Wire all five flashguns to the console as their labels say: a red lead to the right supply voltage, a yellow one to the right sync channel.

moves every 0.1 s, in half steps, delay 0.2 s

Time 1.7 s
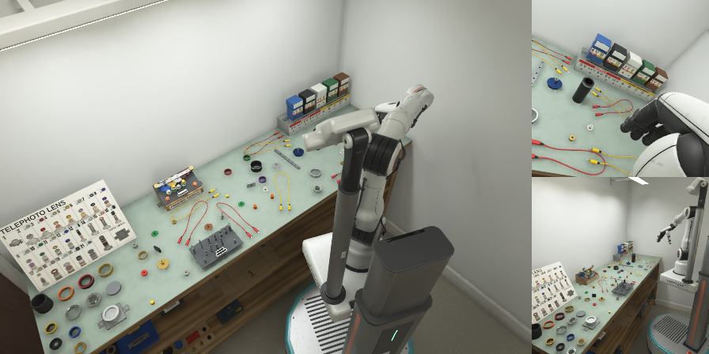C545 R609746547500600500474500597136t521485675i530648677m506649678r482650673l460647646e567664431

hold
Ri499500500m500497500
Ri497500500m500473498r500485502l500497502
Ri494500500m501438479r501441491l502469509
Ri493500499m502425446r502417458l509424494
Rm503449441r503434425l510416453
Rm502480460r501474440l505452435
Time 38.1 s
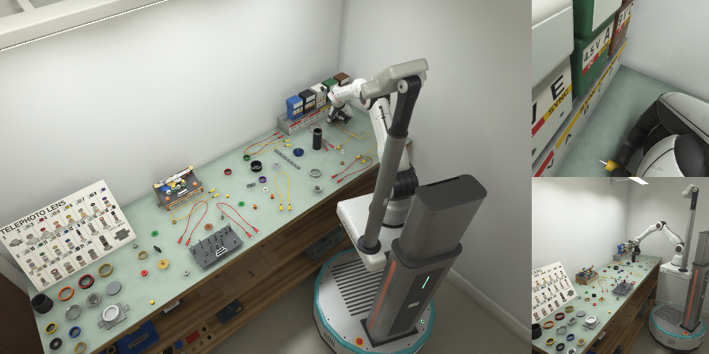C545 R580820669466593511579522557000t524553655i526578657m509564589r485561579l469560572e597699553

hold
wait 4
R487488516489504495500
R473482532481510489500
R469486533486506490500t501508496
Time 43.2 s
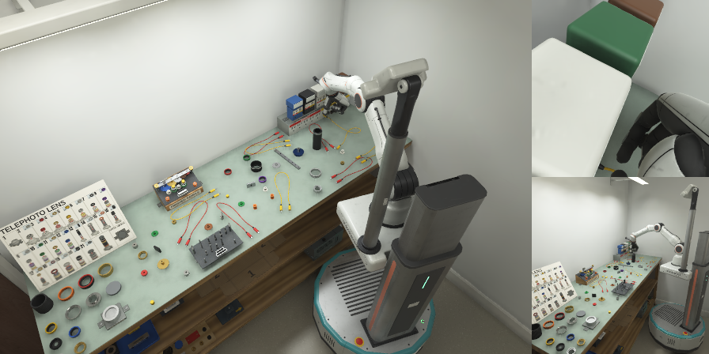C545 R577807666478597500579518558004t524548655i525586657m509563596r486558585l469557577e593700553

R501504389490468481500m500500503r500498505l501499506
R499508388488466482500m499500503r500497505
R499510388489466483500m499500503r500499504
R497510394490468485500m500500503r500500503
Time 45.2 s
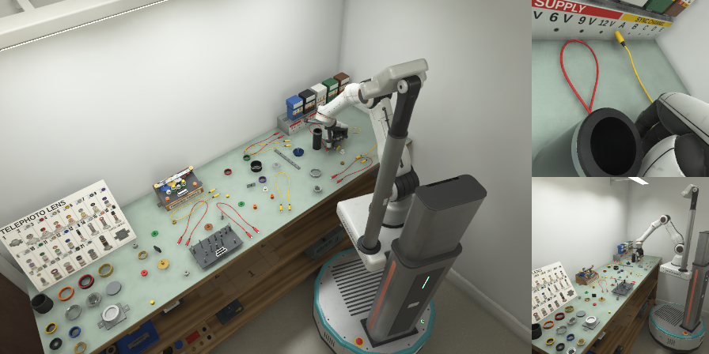C545 R573823619506598481548514587006t524547655i525586656m509562605r486557594l470556584e590682533

R502504496i500500501
hold
hold
Ri499501502
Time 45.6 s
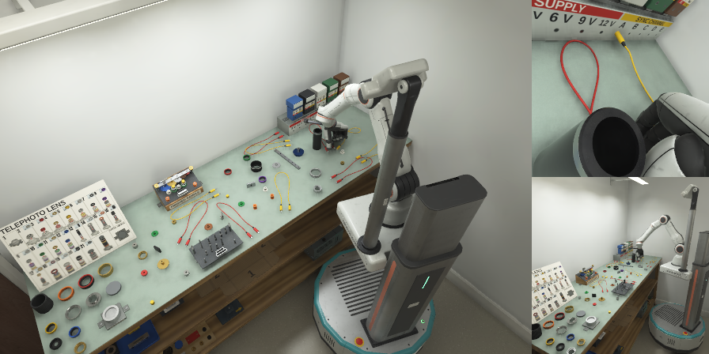C545 R573823620505598482548514587005t524547655i525586656m509562605r486557594l470556584e590682533

R501502497
Rt500505500i500496501
R502502496
Rt500504500i500495500
Rt500503500i500495500
Rt500503500i500499500
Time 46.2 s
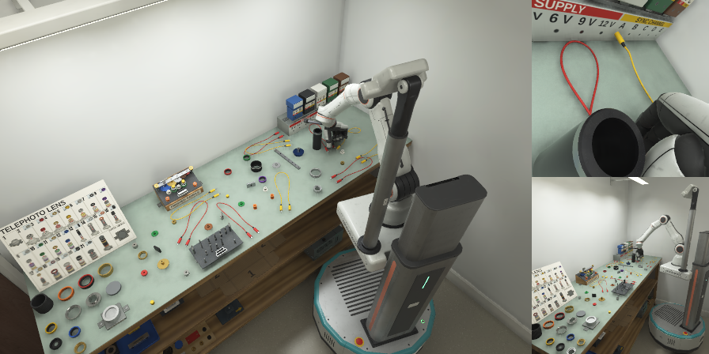C545 R573823620505598482548514587000t524551655i526582656m509562605r486557594l470556584e590682533

Rt500500499i500499500
Rt501504497i501496498m500500497r500500497l500500498
Rt502508495i502492496m500499495r500500496l501500496
Rt502509495i502491495r500500496l501501496
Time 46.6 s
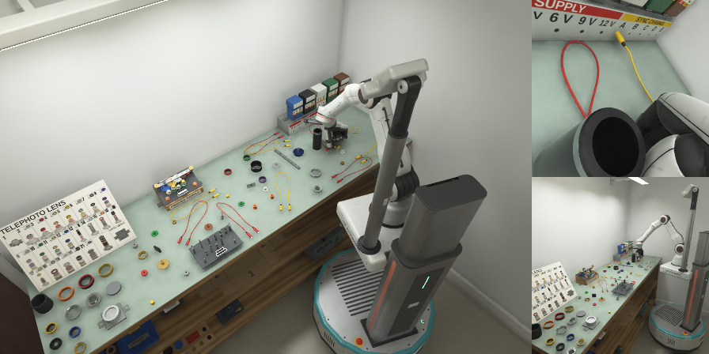C545 R573823619505598481548514587000t524552654i526580656m509562604r486557593l470556584e590682533

R501500497t501511495i501490495m500500495r500500496l501501496
Ri501490496m500500495r500500496l501501497
Rm500500496r500501496l500501497
Rt501509496i501492497m500500496r500501496l500501497
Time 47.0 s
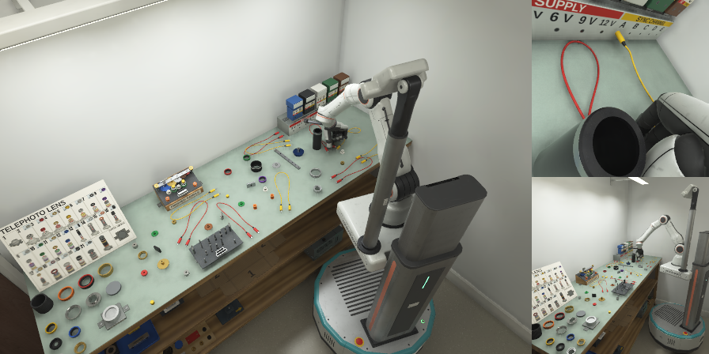C545 R573823619505598481548514587000t524553655i526580656m509561597r486557587l470557578e590682533

R502490496t502511494i502491495m500500496r499501496l500501497
R502470496m500500496r499501496l500501497
R511452502496494501500t501507496i501494497m500501497l500501497
R527442509491486501500t501506497i501495498m500501497r500502498l500501498
